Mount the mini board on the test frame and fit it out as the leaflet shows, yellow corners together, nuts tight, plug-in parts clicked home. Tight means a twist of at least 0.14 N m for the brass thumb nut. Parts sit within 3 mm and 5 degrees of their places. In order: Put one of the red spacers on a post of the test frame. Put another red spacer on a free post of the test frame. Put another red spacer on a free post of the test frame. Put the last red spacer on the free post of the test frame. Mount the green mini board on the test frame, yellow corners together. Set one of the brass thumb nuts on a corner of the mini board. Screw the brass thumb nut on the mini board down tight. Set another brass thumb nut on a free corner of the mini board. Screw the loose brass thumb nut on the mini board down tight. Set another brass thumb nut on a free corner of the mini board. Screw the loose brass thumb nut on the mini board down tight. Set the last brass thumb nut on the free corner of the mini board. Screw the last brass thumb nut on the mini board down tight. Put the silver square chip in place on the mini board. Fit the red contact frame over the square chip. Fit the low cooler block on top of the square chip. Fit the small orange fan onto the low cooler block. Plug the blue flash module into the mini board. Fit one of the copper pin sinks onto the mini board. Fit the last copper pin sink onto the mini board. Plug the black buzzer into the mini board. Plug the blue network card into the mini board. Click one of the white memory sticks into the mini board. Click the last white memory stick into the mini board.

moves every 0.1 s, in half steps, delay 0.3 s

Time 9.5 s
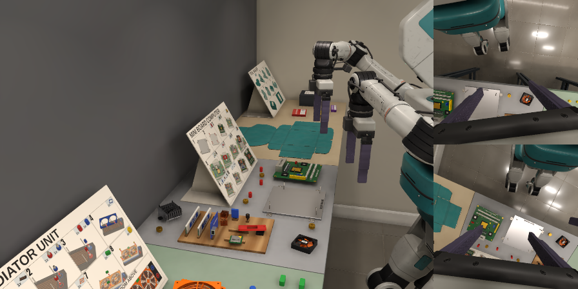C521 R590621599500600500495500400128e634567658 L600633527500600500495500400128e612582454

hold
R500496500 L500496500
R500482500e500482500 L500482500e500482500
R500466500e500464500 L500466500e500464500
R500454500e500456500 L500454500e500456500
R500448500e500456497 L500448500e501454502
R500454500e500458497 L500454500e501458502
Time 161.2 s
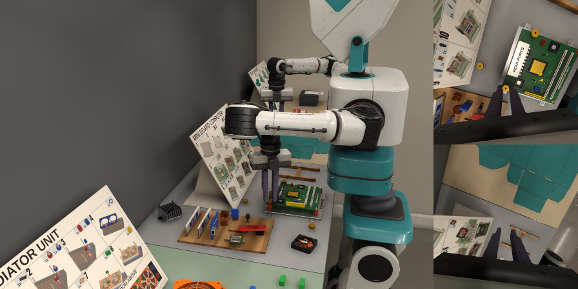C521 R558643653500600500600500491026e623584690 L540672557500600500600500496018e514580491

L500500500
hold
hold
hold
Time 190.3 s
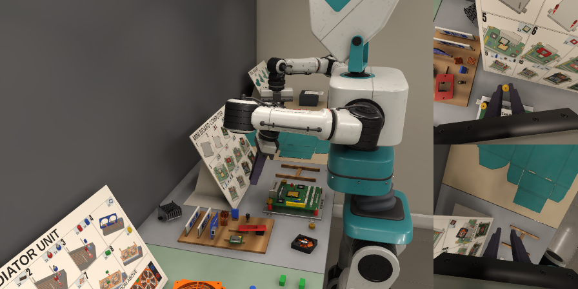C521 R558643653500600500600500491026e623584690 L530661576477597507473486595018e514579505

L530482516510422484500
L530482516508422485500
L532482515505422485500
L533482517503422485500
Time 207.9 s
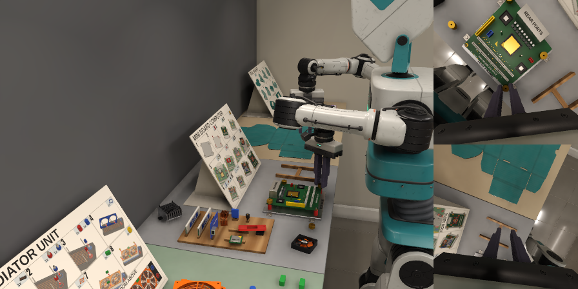C521 R586643645500600500600500491026e652584680 L589672582500600500457500590018e549584522

L497500500499614498500
L497500500499614498500
L498500501500616500500e500498500
L498500501500616500500
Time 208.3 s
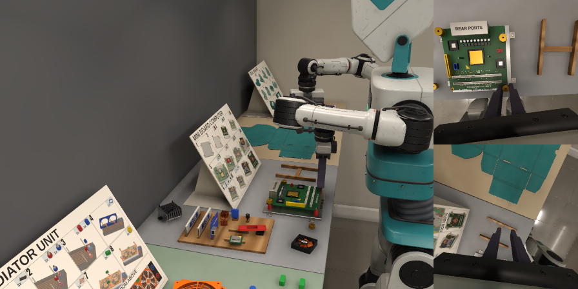C521 R586643645500600500600500491026e652584680 L589672582500600500543500590018e549584522

L498500501500616500500
L500500500500616500500e500496500
L500500500500608500510
L500500500500568500509
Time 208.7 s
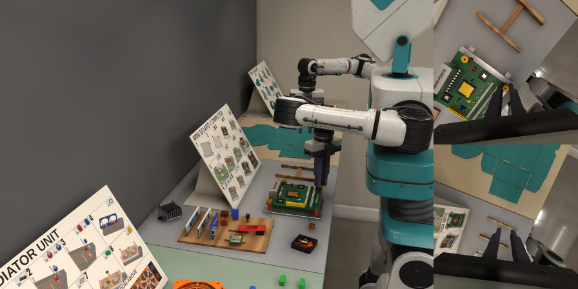C521 R586643645500600500600500491026e652584680 L589672582500600499597500524018e549584522

L500500500500526500500
hold
hold
hold
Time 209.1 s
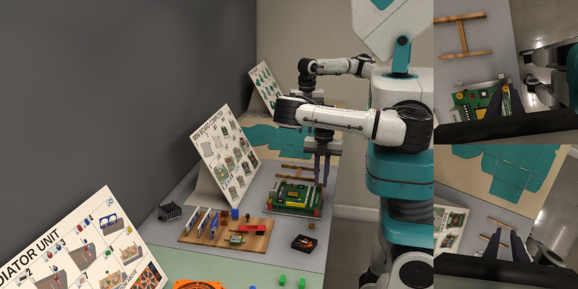C521 R586643645500600500600500491026e652584680 L589672582499600499592500462022e549584523

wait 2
L500500500500452500500
L500500500500402500500e500500500
L498500501500386500500
L500500500501386502500
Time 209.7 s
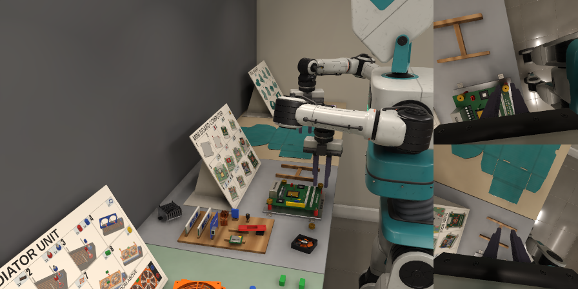C521 R586643645500600500600500491026e652584680 L589672582499600499594500466027e549584523

L500500500501384502500e501494502
L500500500500384500500
L500498500500384500500
L500498500500384500500
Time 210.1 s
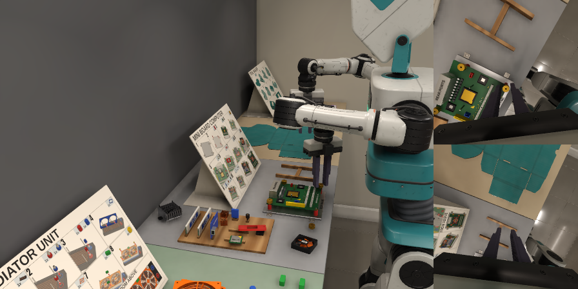C521 R586643645500600500600500491026e652584680 L589672582500600499587501549027e549584523

L500500500501386502500e500496500
L500502500501386502500
L500500500500384500500
L500500500500384500500e501496502
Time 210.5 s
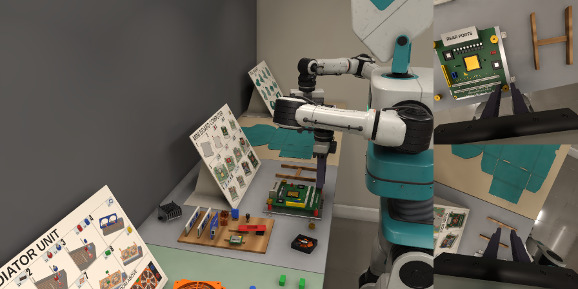C521 R586643645500600500600500491026e652584680 L589672582500600500517500599027e549584522

L500500500500386500500
L502500499500386500500
L500500500500384500500
L500500500500384500500e500498500
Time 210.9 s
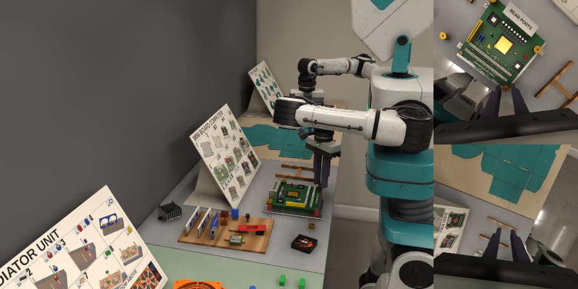C521 R586643645500600500600500491026e652584680 L589672582500600500427500569027e549584522

L500500500500384500500
L500500500500384500500
L500500500500384500500e500498500
L500500500500386500500
